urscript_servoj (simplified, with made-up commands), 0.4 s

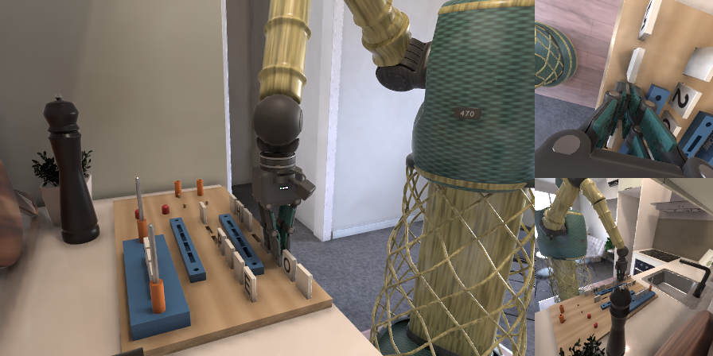R joints 131 9 11 105 -29 -30 -35, 732 -190 58, 0 0 -100, 88 -48 0, 7. Torso joints 730. Base. Camera 1230 186 381, -74 -60 -30, -63 78 0
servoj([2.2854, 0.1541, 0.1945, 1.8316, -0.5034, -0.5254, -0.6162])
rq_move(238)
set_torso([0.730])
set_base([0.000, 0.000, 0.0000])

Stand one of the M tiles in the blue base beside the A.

servoj([2.2974, 0.1572, 0.1961, 1.8347, -0.5017, -0.5345, -0.6180])
rq_move(254)
